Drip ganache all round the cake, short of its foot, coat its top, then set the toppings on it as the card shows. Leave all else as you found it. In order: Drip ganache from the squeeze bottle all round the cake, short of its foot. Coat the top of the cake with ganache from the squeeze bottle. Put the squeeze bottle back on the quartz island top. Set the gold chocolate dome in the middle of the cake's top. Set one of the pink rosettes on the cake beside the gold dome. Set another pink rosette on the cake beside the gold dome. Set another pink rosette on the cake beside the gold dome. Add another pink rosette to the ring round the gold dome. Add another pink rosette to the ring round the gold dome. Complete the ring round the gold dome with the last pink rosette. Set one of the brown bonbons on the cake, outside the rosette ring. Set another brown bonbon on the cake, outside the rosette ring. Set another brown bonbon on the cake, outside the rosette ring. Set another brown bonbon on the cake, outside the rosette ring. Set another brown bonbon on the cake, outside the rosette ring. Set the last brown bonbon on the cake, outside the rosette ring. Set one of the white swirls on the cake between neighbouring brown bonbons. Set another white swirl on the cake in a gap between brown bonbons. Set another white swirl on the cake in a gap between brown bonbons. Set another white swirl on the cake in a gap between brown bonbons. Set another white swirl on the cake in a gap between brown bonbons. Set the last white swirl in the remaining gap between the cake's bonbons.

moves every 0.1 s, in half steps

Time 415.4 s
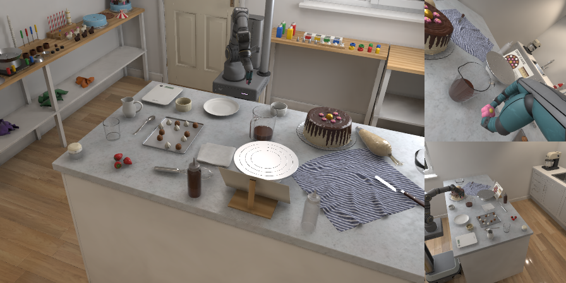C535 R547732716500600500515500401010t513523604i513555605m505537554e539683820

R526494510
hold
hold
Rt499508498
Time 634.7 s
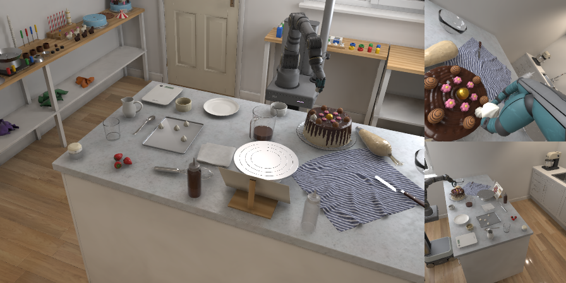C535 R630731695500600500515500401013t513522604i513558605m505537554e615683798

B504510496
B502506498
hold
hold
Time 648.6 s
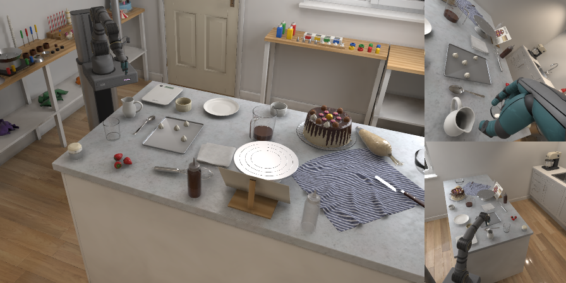C535 R389731735500600500547500412019t513517604i513562605m505536562e338688827

B541438555
B542437555
B542437555
B542437554
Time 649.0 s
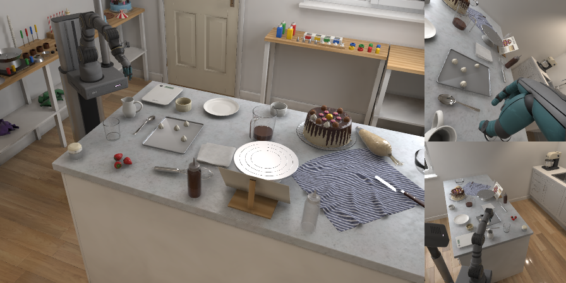C535 R395731720500600500561500421019t513517604i513562605m505536562e331688802

B542438554
B541439553
B539441552
B538442550
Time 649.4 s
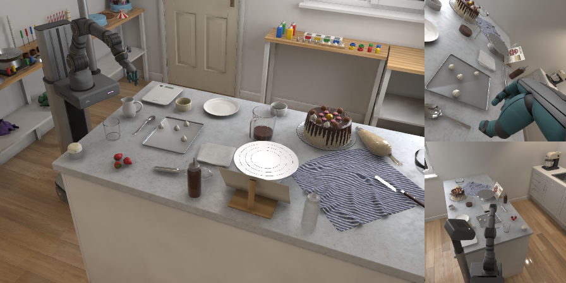C535 R405731705500600500572500431019t513517604i513562605m505536562e328688776

B537444548
B535447546
B533450544
B531453541
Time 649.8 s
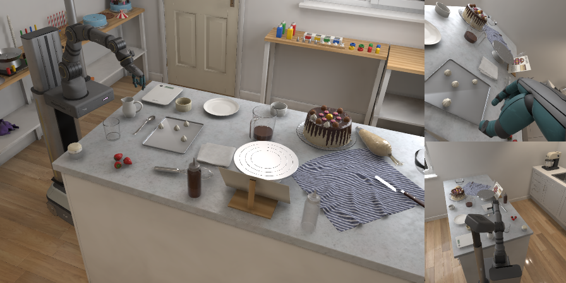C535 R414731694500600500581500442019t513517604i513562605m505536562e329688754

B529456538
B526459535
B523463532
B520468528
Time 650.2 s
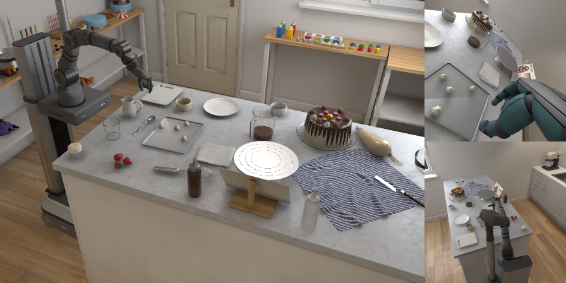C535 R423731686500600500587500451019t513517604i513562605m505536562e331688737

B518472524
B515476520
B512481516
B508486512
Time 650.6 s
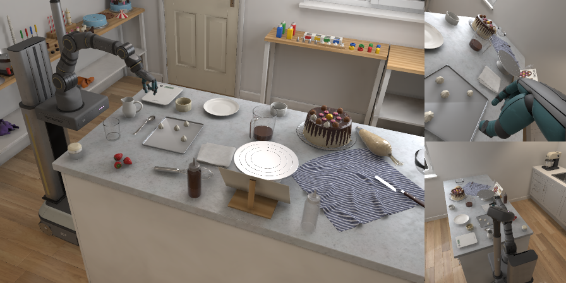C535 R428731682500600500590500456019t513517604i513562605m505536562e334688727

B505491508
B503496504
hold
hold
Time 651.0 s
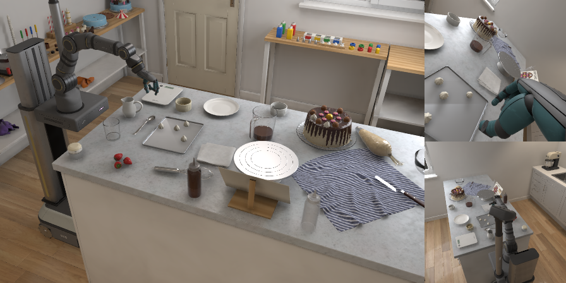C535 R430731682500600500591500458019t513517604i513562605m505536562e334688725

hold
hold
hold
R519510489502504499500t500498500i500501500
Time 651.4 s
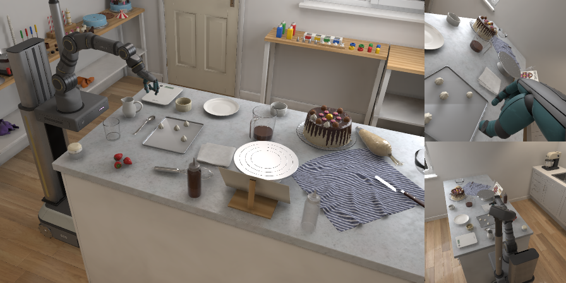C535 R430731682500600500590500457019t513517604i513562605m505536562e334688725

R539522480505510498500
R565542469511520495500
R583560461516528491500
R592576457520536487500
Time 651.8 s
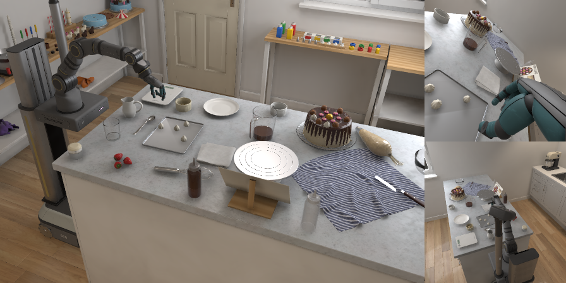C535 R439737677503600506585500448022t513515604i513563605m505536562e342693721

R592588457523542483500
R587598459523548479500
R581606460523550477500
R570614466522550475500
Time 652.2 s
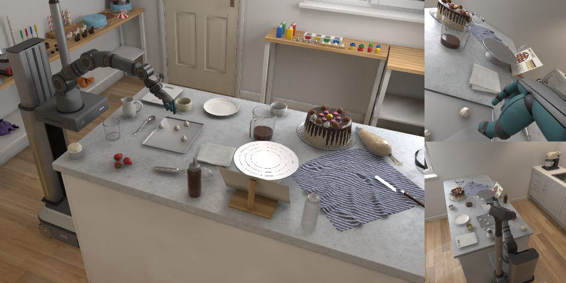C535 R453753671516597516570500429022t513515604i513563605m505536562e354706716

R559622471519550474500
R545626478517546475500
R532624484514540476500
R519608489510530483500
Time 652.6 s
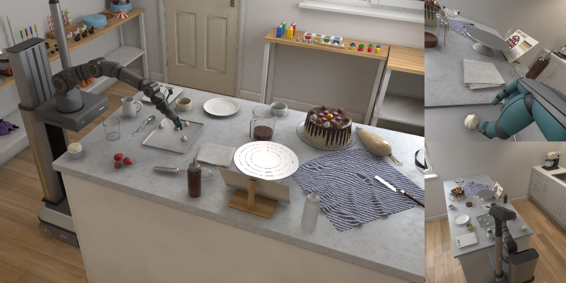C535 R461772668532593519551500414022t513515604i513563605m505536562e361716716

R510586493506520489500
R503554497503512492500
hold
hold
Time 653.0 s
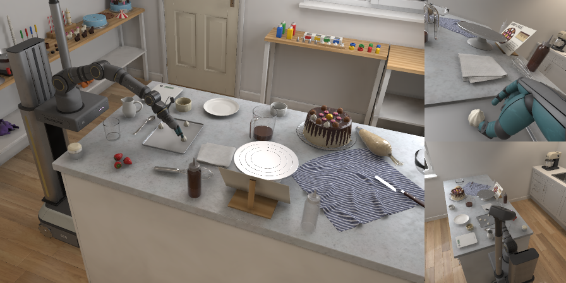C535 R462781668538591519545500411022t513515604i513563605m505536562e363720717

hold
hold
R513520505
R522540510
R527548512
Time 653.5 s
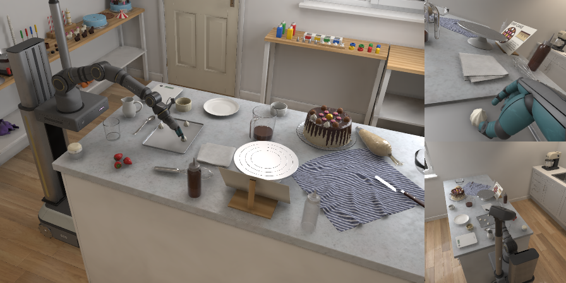C535 R464783668538591519545500411022t513515604i513563605m505536562e365723717

R522542510
R511526506
hold
hold
